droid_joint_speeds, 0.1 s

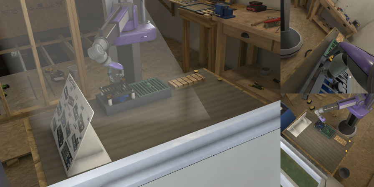R joints 26 86 205 29 -110 -127, 621 -197 124, 0 0 -100, -26 97 0, 18, tips 15 21 122, 16 72 123, 6 36 87, -9 31 78, -18 32 70. Torso joints 691. Base. Camera 2174 -436 870, -85 20 -48, 27 96 -7

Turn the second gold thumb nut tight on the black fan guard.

[-0.06, 0.00, 0.002, 0.02, 0.03, 0.06, 0.79, 0.000, 0.000, 0.000, -0.006, 0.012, 0.000, 0.000, 0.000, 0.000, 0.000, 0.000, 0.000, 0.000, 0.000, 0.000, 0.000, 0.000, 0.000, 0.00]
